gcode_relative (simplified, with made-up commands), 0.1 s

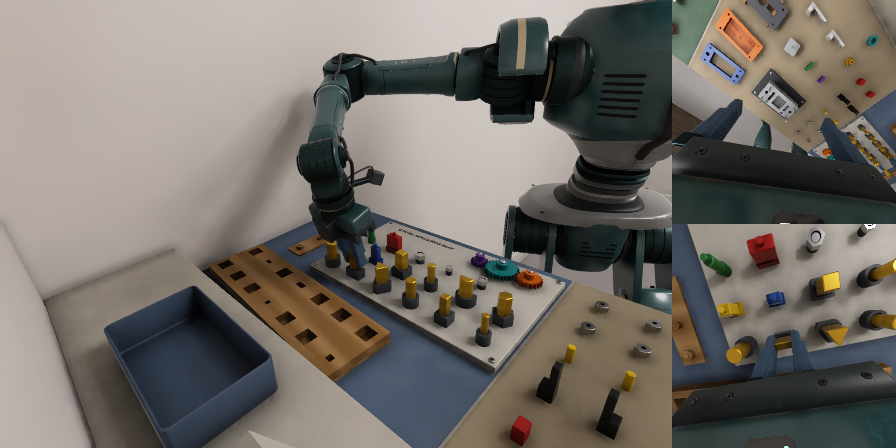R 284 -471 53, -23 13 -96, 49 87 0, 20. L 523 98 270, 0 0 -100, 0 -100 0, 110. Base. Camera 853 -295 420, -84 -31 -44, -30 95 -8

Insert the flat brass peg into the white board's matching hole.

T1 G91 G1 X0.0 Y0.0 Z0.0 A0.0 B0.0 C0.0 S30.1
